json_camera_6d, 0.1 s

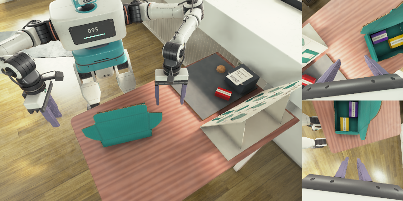R -357 71 779, 6 66 75, 11 74 -67, 34. L 84 4 925, 3 70 71, -100 4 0, 97. Base. Camera 1608, -3 -60 -80
{"right": {"position": [-0.357, 0.071, 0.779], "rotation": [0.993, -0.118, 0.031, 0.109, 0.738, -0.666], "gripper": 0.034}, "left": {"position": [0.084, 0.004, 0.925], "rotation": [0.025, 0.712, -0.702, -0.999, 0.036, 0.000], "gripper": 0.097}, "base": [0.000, 0.000, 0.000]}

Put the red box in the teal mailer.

{"right": {"position": [-0.357, 0.071, 0.779], "rotation": [0.993, -0.118, 0.032, 0.109, 0.738, -0.666], "gripper": 0.034}, "left": {"position": [0.149, -0.018, 0.946], "rotation": [-0.091, 0.763, -0.640, -0.995, -0.052, 0.080], "gripper": 0.097}, "base": [0.000, 0.000, 0.000]}
